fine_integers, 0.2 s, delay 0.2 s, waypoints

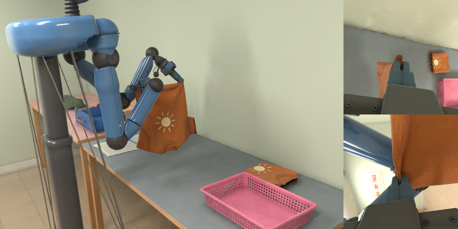R 358 43 432, 10 97 -21, 8 -22 -97, 4. L 632 59 439, 59 -34 -73, -12 -93 34, 4. Base. Camera -469 -1594 759, 51 82 -25, 84 -54 -6
35750,4335,43195,-17814,28,-1481,400,63240,5853,43936,26262,-75,8957,412,0,0,0

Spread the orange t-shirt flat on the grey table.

35700,4189,43235,-17855,33,-1458,0,63149,5626,43904,26259,-89,8970,568,-18,8523,-6
